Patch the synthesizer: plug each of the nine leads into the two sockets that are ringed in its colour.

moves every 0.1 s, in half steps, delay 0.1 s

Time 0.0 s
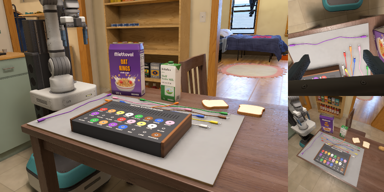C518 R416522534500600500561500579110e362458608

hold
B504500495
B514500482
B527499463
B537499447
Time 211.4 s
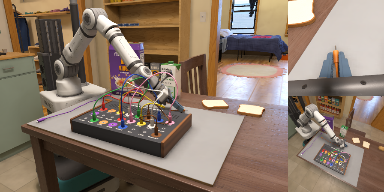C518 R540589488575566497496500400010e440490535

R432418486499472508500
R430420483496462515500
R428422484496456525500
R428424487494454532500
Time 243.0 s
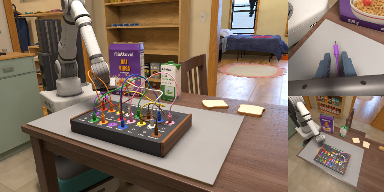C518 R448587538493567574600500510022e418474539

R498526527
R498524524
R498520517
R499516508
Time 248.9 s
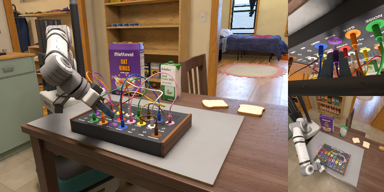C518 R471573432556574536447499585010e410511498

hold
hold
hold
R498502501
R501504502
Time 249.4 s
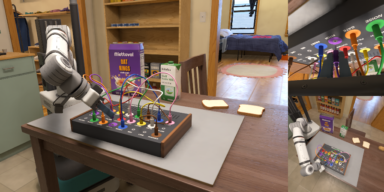C518 R471573432556574536447499585010e410511498

R501506502
R500510500
R500512500
R500512500
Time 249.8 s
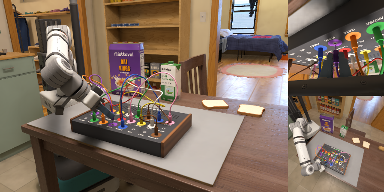C518 R471575433556574536447499585010e410511498

R500510500
R498510501
R498510501
R498512501
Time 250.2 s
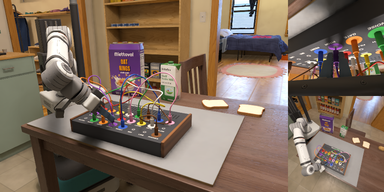C518 R471577432557574535447500585010e410512498

R498514501
R498514501
R498518501
R498520501
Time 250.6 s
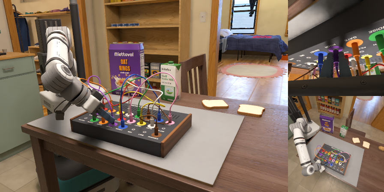C518 R471579432557574535447500585010e410512497

R498520501
R498522501
hold
R498518501
R498514501
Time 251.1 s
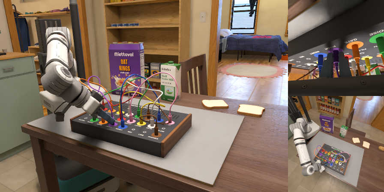C518 R471579432558573535447501585010e410513497

R498510501
R498504501
R498500501
R498498501
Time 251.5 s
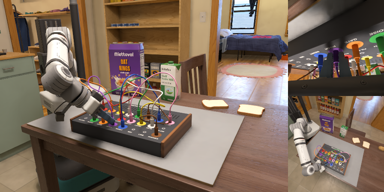C518 R471579432557574536447500585010e410513497

R498496501
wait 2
R498498501500500500512
R498500501
hold
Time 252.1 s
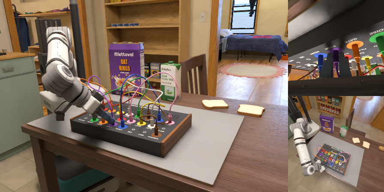C518 R471579433557574535447500585015e410512497

hold
R495492496
R487478492
R474460485
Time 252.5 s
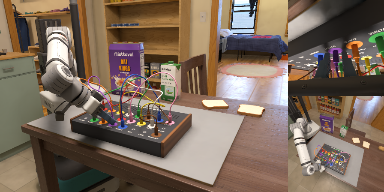C518 R470578432557574535447500585022e410512497

R460444477500500503500
R449430469494500512500
R445424467487500520500
R449424469485500524500
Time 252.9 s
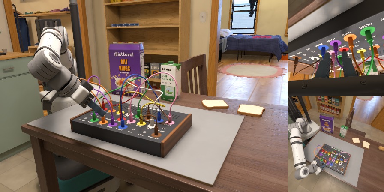C518 R461565426552579533447500585022e406511497

R457434473487500522500
R470458480492500513500
R483478490496498505500
hold
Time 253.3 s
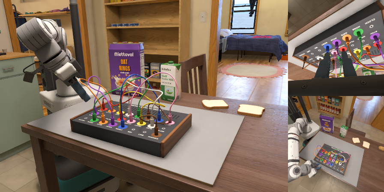C518 R452553421542587526448500585022e405514495

R499500498500500500500
hold
hold
hold
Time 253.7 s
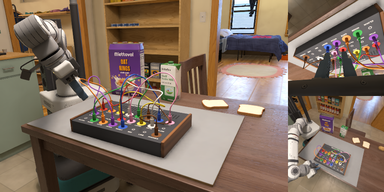C518 R452553421541587526447500585022e405514495

hold
hold
hold
hold
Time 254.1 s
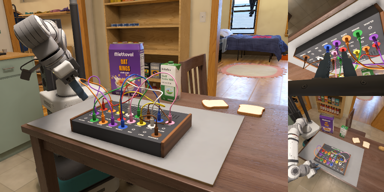C518 R452553421541587526447500585022e405514495

hold
hold
hold
hold
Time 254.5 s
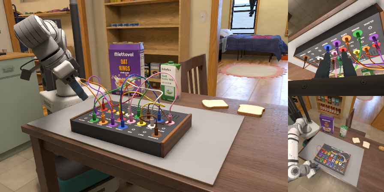C518 R452553421541587526447500585022e405514495

done
